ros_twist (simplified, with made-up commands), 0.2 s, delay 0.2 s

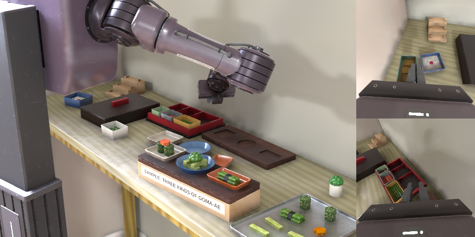R 555 -88 119, 55 56 -62, 72 -70 0, 17. L 415 561 109, 71 -2 -70, -9 -99 -7, 2. Base. Camera -832 -1171 733, 70 62 -36, 66 -75 -3

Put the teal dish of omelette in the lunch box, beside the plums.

right_twist: {linear: {x: 0.002, y: 0.000, z: -0.001}, angular: {x: 0.00, y: 0.00, z: 0.00}}
right_gripper: {position: 0.017}
left_twist: {linear: {x: 0.087, y: -0.212, z: 0.008}, angular: {x: 0.00, y: 0.01, z: -0.02}}
left_gripper: {position: 0.000}
cmd_vel: {linear: {x: 0.000, y: 0.000}, angular: {z: 0.00}}
